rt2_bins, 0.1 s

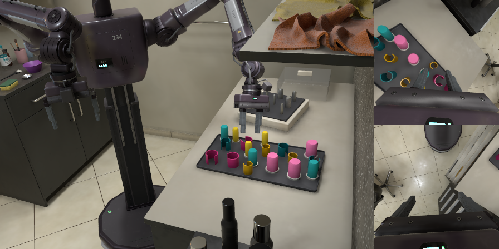R 540 -133 328, 0 0 -100, 0 100 0, 110. L 527 412 162, 42 -22 -88, 2 -97 25, 45. Base. Camera 1476 4 780, -85 17 -49, 24 97 -9

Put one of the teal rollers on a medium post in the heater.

0 128 128 128 128 128 128 0 128 128 125 140 124 104 151 128 128 128
